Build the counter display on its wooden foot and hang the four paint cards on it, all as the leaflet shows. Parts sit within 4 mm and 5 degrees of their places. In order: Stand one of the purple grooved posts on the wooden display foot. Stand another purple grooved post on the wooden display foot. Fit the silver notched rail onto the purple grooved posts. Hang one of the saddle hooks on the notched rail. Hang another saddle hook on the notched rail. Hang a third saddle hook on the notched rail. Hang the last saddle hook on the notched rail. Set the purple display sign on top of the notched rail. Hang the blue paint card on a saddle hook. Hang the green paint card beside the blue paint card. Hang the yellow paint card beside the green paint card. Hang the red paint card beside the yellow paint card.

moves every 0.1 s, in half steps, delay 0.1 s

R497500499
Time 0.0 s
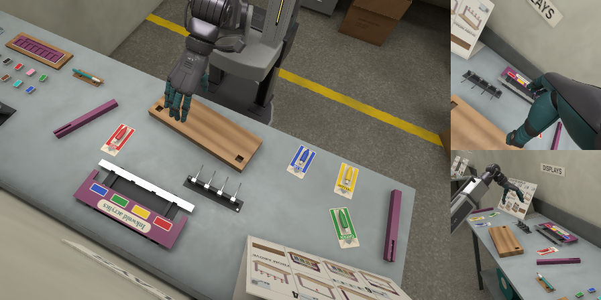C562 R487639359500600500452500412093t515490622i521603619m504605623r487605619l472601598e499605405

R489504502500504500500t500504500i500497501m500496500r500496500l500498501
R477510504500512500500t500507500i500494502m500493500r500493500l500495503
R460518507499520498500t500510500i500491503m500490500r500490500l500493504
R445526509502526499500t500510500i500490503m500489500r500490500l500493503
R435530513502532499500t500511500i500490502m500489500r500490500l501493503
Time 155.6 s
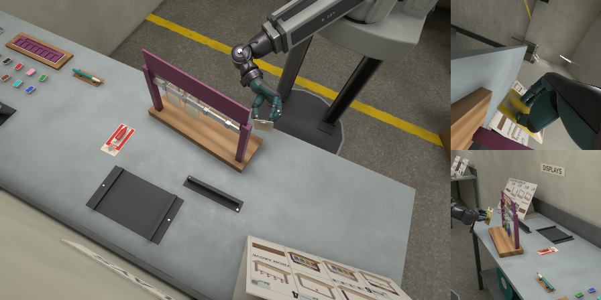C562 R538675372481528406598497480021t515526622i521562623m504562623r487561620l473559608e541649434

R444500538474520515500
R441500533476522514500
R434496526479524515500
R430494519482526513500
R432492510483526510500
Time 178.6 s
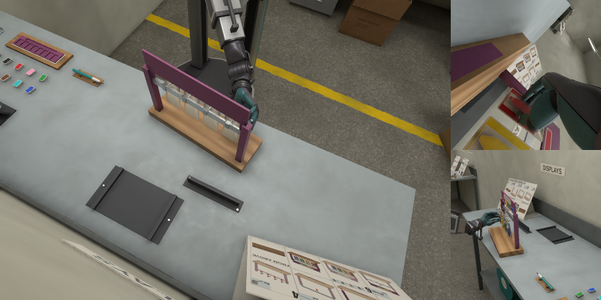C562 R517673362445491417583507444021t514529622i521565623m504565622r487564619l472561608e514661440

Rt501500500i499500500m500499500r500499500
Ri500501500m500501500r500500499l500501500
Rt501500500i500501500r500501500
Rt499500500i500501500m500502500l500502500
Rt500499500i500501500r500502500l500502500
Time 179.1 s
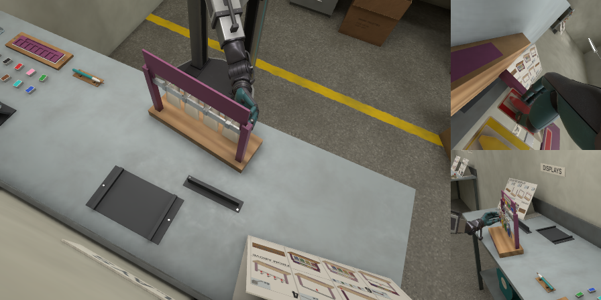C562 R517673362445491417583507444025t515527622i521567623m504566623r487565620l472562608e514661440

Rt500495500i500505500m500505500r500505500l500506500
Rt500494500i500507500m500507500r500509500l500510500
Rl501509500
Rt500498500
Rl501503500
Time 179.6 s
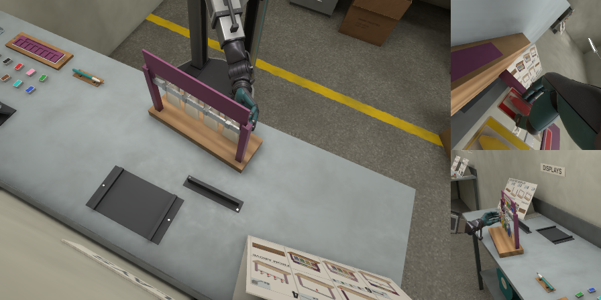C562 R517673362445491417583507444037t515521622i521574623m504573623r487574620l472572608e514661440

Rl500503500
R502500508
R513500522
R527496533l500501500
R542488535
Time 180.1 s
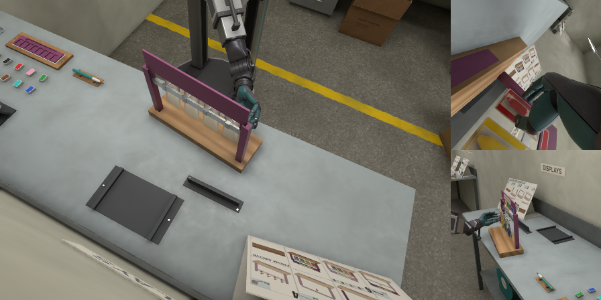C562 R519673365445491417583507444038t515521622i521574623m504574623r487574620l473576607e515661442

R551482535
R552482532
R544484527
R532486518
R518492510
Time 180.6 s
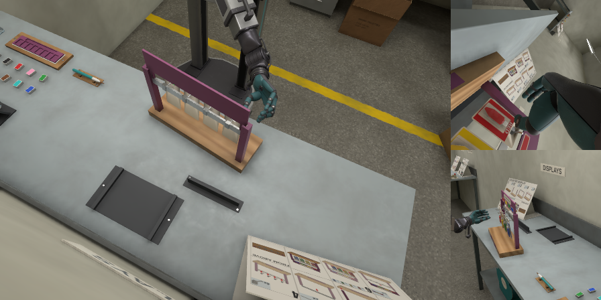C562 R533669374445491417583507444038t515521622i521574623m504574623r487574620l473576607e527657451

R508496505
hold
hold
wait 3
R496500498
hold
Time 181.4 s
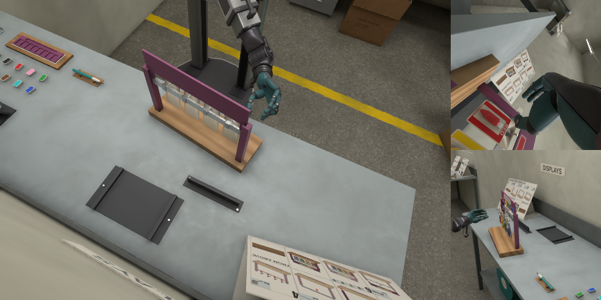C562 R535668375445491417583507444038t515521622i521574623m504574623r487574620l473576607e528656452

hold
hold
hold
hold
hold
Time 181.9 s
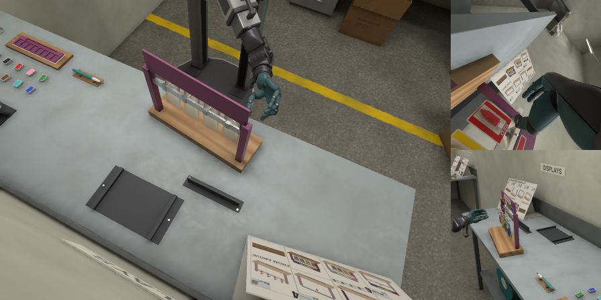C562 R535669375445491417583507444038t515521622i521574623m504574623r487574620l473576607e528656451

hold
hold
hold
hold
hold
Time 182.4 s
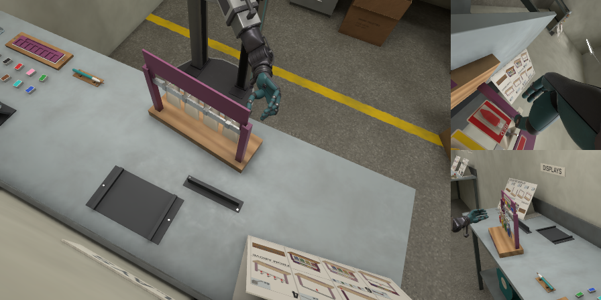C562 R535669375445491417583507444038t515521622i521574623m504574623r487574620l473576607e528656451

done
